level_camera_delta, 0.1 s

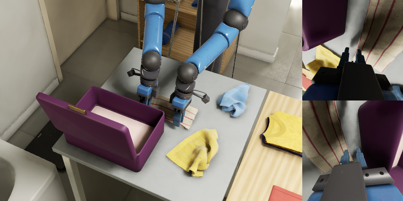R -30 1191 1043, -12 96 -24, -43 -27 -86, 24. L 104 1191 977, -12 96 -24, 43 27 86, 24. Base. Camera 1225, 0 74 67, 100 0 0

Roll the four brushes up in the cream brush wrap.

R499500499499500500500 L499499499499500501500 B500500500
